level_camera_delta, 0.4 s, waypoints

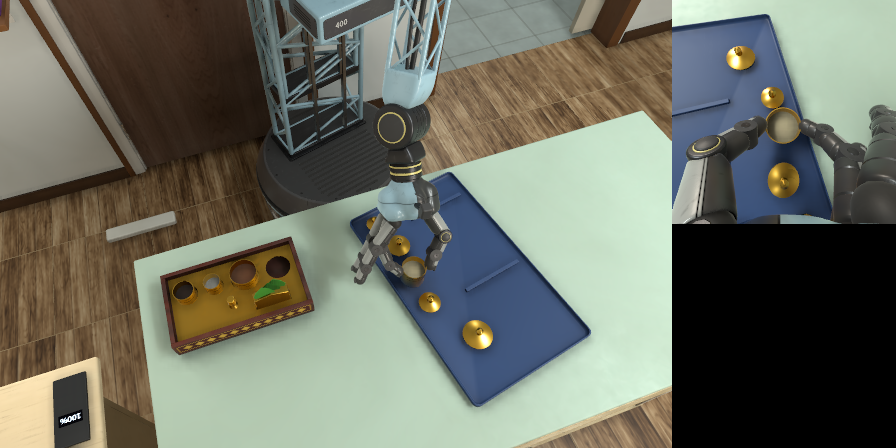R 124 880 451, 10 78 -62, -98 -3 -20, 43, tips 0 -35 176, 30 114 166, 0 31 178, -30 108 170. Camera 948, -3 85 53, 100 3 0

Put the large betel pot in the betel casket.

R442447505500519500485t500512497i500487508m500483495r500500500
